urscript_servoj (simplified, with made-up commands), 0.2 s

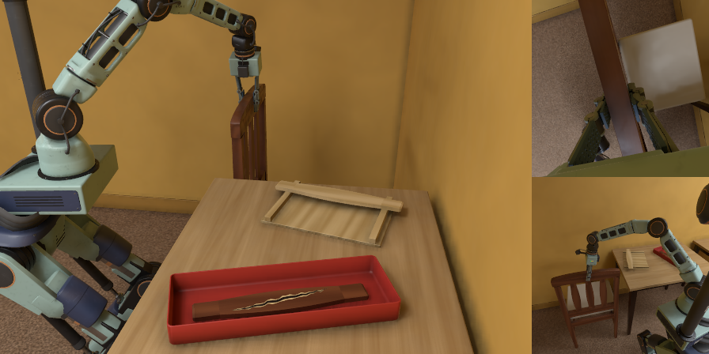R joints -28 41 23 75 -9 56 -31, 477 461 891, 5 23 -97, 99 -16 1, 29. Torso joints 239. Base. Camera 560 -1117 1376, -2 90 -43, 100 1 -2
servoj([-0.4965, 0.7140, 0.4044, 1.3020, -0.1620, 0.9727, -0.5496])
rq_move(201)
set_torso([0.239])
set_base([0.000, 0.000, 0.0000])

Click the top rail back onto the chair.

servoj([-0.4964, 0.7184, 0.4047, 1.3072, -0.1613, 0.9670, -0.5507])
rq_move(255)
set_base([0.000, 0.000, 0.0001])
